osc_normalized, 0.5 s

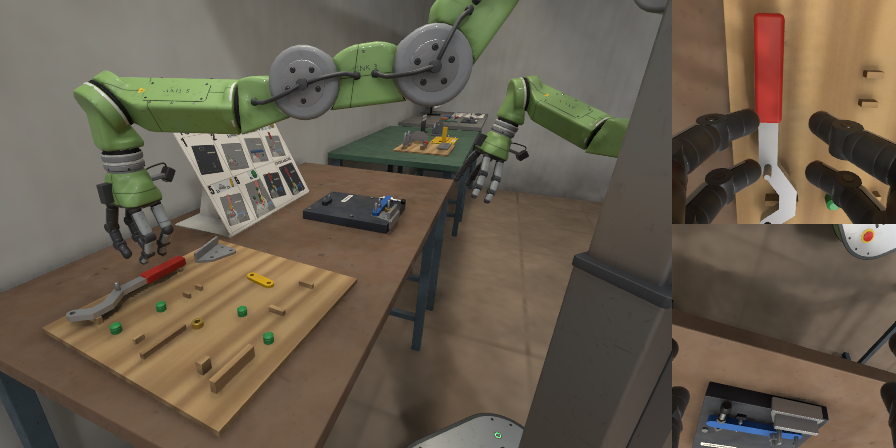R 371 -96 111, 15 31 -94, -91 42 0, 126, tips 18 -74 147, 18 74 147, -18 74 147, -18 -74 147. L 341 696 91, 0 -1 -100, -78 -63 1, 30, tips 18 23 146, 18 -23 146, -18 -23 146, -18 23 146. Base. Camera -330 617 391, 84 -38 -39, -40 -91 1

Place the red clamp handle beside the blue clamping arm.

[0.000, 0.000, 0.000, 0.000, 0.000, 0.000, -1.00, 0.000, 0.000, 0.000, 0.000, 0.000, 0.000, 0.000, 0.000, 0.000, 0.000, 0.000, 0.000, -0.064, 0.180, -0.102, -0.003, 0.000, -0.014, 0.53, 0.000, 0.000, 0.000, 0.000, 0.000, 0.000, 0.000, 0.000, 0.000, 0.000, 0.000, 0.000, 0.000, 0.000, 0.000]
